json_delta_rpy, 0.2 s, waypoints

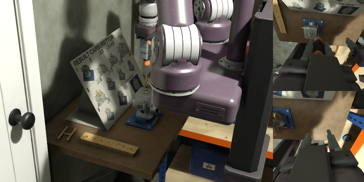R 287 -397 172, -1 1 -100, 22 -97 -1, 50. L 303 -224 267, 0 1 -100, -9 -100 -1, 33. Base. Camera -191 1050 852, 34 -81 -48, -92 -40 3

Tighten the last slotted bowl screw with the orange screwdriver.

{"right": {"position": {"x": -0.2, "y": 0.0, "z": 0.0}}, "left": {"position": {"x": -0.1, "y": 2.8, "z": 0.1}, "rotation": {"roll": 0.0, "pitch": -0.5, "yaw": 29.0}, "grip": 0.25}, "base": {"forward": 0.2, "left": 0.1, "turn_left": 0.0}}
